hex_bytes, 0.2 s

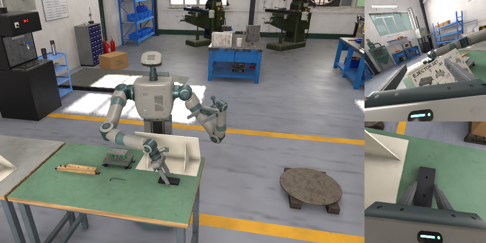R -93 1134 1493, 41 91 -7, -18 0 -98, 56. L 85 819 1716, -72 7 -69, -68 13 73, 128. Base. Camera 2002, 0 44 90, 100 1 0

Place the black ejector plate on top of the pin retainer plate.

78E7FE6A4800800800A477FC7FA802800800800000800800800
